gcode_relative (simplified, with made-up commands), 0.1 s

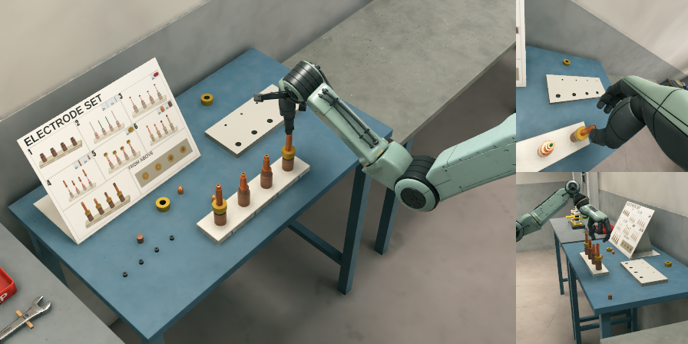R 711 -15 187, 0 0 -100, 64 -77 0, 48, tips 20 23 148, 31 89 150, 8 90 150, -13 49 79. Base. Camera -47 1037 1402, 43 -52 -74, -77 -63 0

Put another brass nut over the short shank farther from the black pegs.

G91 G1 X15.6 Y-7.8 Z-0.7 A-0.1 B0.0 C3.9 S47.8
